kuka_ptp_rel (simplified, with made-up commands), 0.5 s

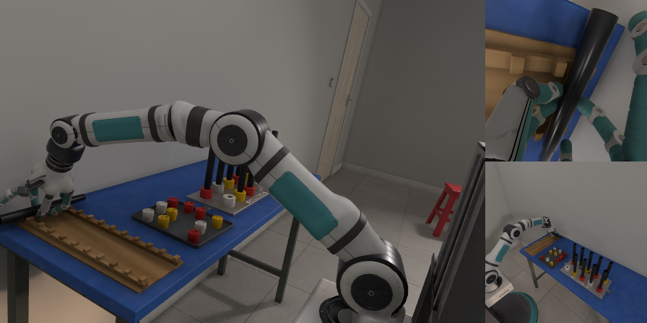R joints -10 49 57 -5 49 48, 849 125 34, 42 0 -91, 74 -58 34, 66, tips 0 -18 146, 97 -32 140, 13 16 148, -50 68 147, -17 -6 146. Torso joints 424. Base. Camera 46 652 475, 42 -87 -26, -87 -47 17

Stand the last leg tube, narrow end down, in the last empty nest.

PTP_REL {A1 4.14, A2 -12.76, A3 14.36, A4 7.41, A5 -8.24, A6 -0.79}
GRIP(51.1)
